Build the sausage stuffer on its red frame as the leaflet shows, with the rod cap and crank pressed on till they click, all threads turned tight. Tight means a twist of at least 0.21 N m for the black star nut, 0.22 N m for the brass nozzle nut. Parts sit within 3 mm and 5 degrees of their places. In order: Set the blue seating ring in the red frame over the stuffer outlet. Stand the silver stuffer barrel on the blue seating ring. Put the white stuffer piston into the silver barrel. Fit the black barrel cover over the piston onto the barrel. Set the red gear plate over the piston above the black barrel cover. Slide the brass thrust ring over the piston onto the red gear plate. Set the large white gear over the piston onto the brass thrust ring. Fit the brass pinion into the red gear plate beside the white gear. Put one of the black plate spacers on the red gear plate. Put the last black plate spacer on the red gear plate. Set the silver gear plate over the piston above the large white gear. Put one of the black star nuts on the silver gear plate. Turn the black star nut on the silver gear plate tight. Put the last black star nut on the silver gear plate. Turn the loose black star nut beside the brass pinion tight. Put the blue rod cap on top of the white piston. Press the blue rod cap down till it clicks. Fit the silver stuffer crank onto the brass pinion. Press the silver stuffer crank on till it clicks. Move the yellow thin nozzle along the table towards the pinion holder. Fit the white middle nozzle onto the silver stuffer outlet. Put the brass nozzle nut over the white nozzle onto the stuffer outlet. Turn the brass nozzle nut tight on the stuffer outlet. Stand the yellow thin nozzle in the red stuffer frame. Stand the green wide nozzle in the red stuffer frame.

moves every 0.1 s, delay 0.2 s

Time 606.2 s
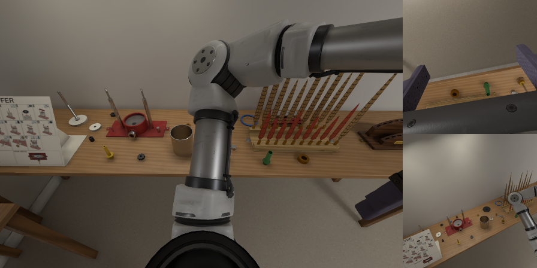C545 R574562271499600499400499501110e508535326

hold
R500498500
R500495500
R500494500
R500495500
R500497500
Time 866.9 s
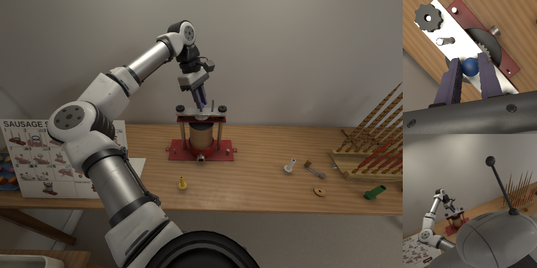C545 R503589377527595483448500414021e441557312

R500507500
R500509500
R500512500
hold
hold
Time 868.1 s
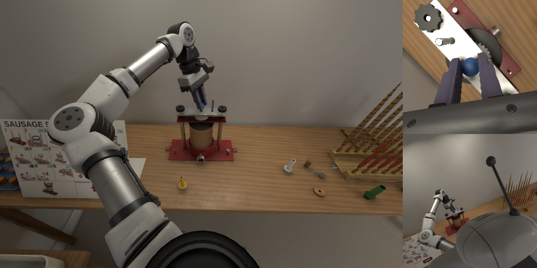C545 R503590377527595484448500414021e441558312

R500496500
hold
hold
hold
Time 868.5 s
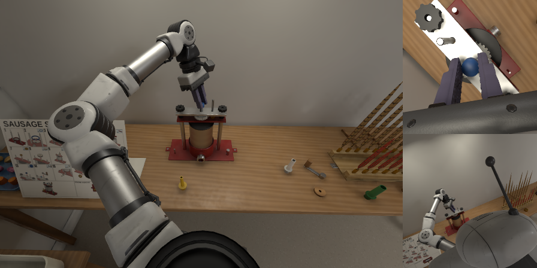C545 R503589377527595483448500414021e441557312

R500500500
R500501500
R500502500
R500502500
hold
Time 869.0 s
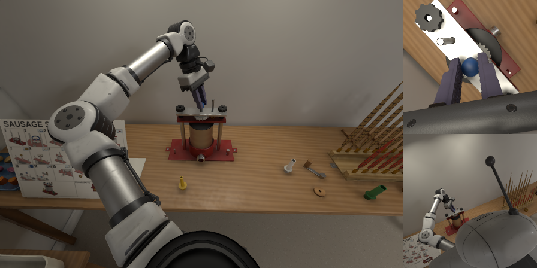C545 R503589377527595483448500414021e441557312

R500501500
hold
hold
hold
hold
R500500500500500500510
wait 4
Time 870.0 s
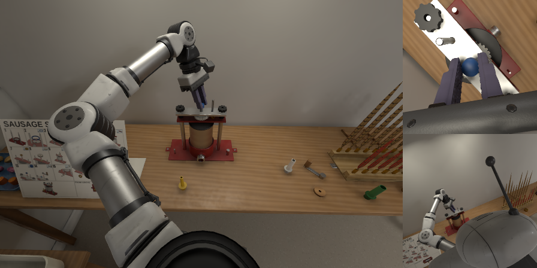C545 R503590377527595483448500414031e441557312

hold
R500499500
R500495500
R500491500
R500490500
R500492500
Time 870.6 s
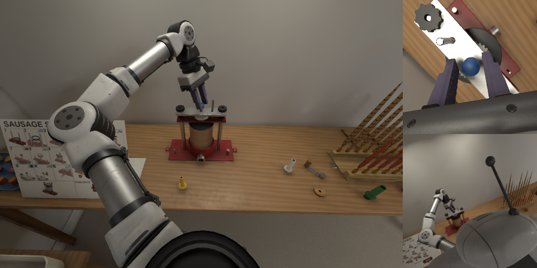C545 R503588377527595483448500414031e441557312

R500495500
hold
hold
R500500500500500500469
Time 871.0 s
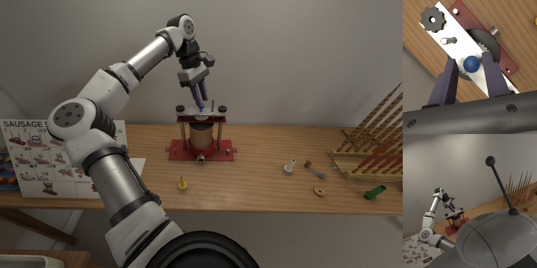C545 R503585377527595483448500414031e442555312

hold
hold
hold
hold
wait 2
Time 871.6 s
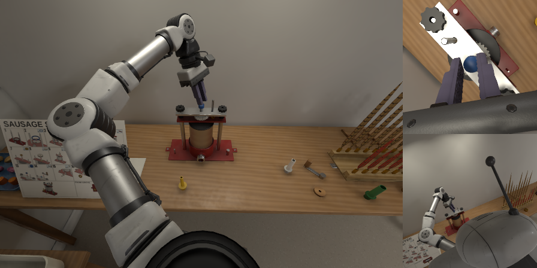C545 R503585377527595483448500414011e442555312

hold
R500501500
R500504500
R500507500
R500510500
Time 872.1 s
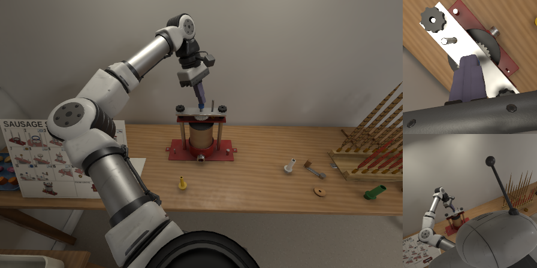C545 R503585377527595483448500414000e442555312

R500512500
R500515500
R500518500
hold
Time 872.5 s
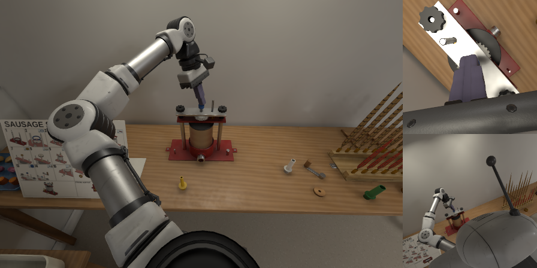C545 R503587378527595485448501414000e441557312

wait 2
R500515500
R500511500
R500506500
R500501500
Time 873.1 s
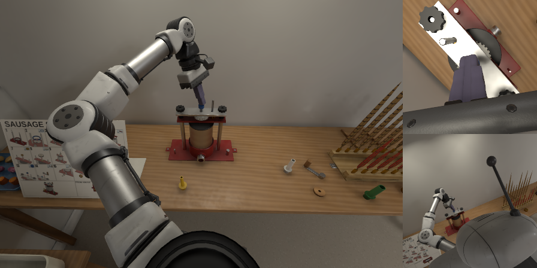C545 R503587378527595485448501414000e441557312

R500498500
R500497500500500500531
R500497500
hold
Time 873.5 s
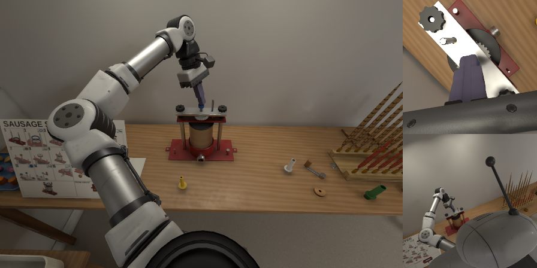C545 R503586377527595483448500414000e441556312

hold
hold
hold
hold
hold
